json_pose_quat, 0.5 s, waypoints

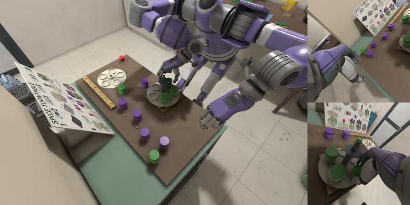R 402 45 88, 4 1 -100, 64 -77 2, 46, tips 14 16 124, 23 78 126, 6 77 125, -10 40 62. L 526 360 204, 0 0 -100, -92 38 0, 50, tips 15 -14 124, 24 -79 125, 7 -79 125, -10 -40 66. Base. Camera 845 431 652, -41 -47 -79, -73 68 -3
{"right": {"position": [0.402, 0.045, 0.088], "rotation": [0.001, 0.941, 0.338, 0.022], "gripper": 0.046, "thumb": [0.014, 0.016, 0.124], "index": [0.023, 0.078, 0.126], "middle": [0.006, 0.077, 0.125], "ring": [-0.010, 0.040, 0.062]}, "left": {"position": [0.526, 0.360, 0.204], "rotation": [0.000, -0.555, 0.832, 0.001], "gripper": 0.050, "thumb": [0.015, -0.014, 0.124], "index": [0.024, -0.079, 0.125], "middle": [0.007, -0.079, 0.125], "ring": [-0.010, -0.040, 0.066]}, "base": [0.000, 0.000, 0.000]}

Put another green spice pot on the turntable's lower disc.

{"right": {"position": [0.415, 0.034, 0.127], "rotation": [0.002, 0.928, 0.372, 0.023], "thumb": [0.015, 0.016, 0.124], "ring": [-0.010, 0.040, 0.066]}, "left": {"index": [0.024, -0.078, 0.125], "ring": [-0.010, -0.041, 0.065]}}
